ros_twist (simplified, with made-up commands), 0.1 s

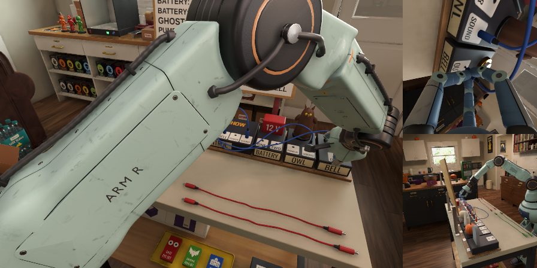R 587 -401 78, 69 -5 -72, 71 -12 69, 1, tips 0 -5 141, 10 2 143, -10 3 143. Base. Camera -41 -224 491, 77 30 -56, 36 -93 0

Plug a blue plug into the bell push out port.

twist: {linear: {x: -0.001, y: 0.000, z: -0.015}, angular: {x: 0.00, y: 0.00, z: 0.00}}
gripper: {position: 0.000}
thumb: {thumb_x: 0.000, thumb_y: 0.000, thumb_z: 0.000}
index: {index_x: 0.000, index_y: 0.000, index_z: 0.000}
middle: {middle_x: 0.000, middle_y: 0.000, middle_z: 0.000}
cmd_vel: {linear: {x: 0.000, y: 0.000}, angular: {z: 0.00}}
